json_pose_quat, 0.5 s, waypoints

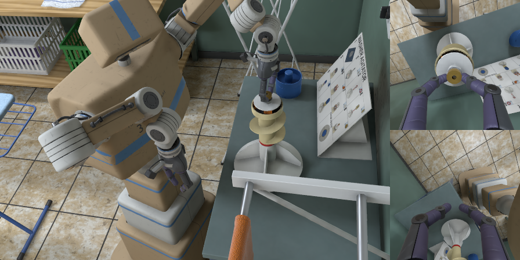R 301 -200 346, 0 0 -100, -96 27 0, 14, tips 0 -15 146, 0 15 147. L 390 201 373, 0 0 -100, -5 100 0, 21, tips 0 18 145, 0 -20 146. Base. Camera 814 -750 1325, -42 55 -72, 86 50 -13
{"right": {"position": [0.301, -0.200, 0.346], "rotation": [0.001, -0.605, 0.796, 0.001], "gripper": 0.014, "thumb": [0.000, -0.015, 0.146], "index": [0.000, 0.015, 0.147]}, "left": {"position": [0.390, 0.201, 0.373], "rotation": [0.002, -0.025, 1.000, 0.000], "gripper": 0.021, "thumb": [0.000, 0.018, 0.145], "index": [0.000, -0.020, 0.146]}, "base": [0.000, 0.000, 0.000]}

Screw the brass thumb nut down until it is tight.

{"right": {"position": [0.300, -0.201, 0.346], "thumb": [0.000, -0.016, 0.146], "index": [0.000, 0.015, 0.146]}, "left": {"position": [0.386, 0.200, 0.374], "rotation": [-0.001, 0.522, 0.853, 0.002], "gripper": 0.006, "thumb": [0.000, -0.003, 0.136], "index": [0.000, 0.011, 0.131]}}
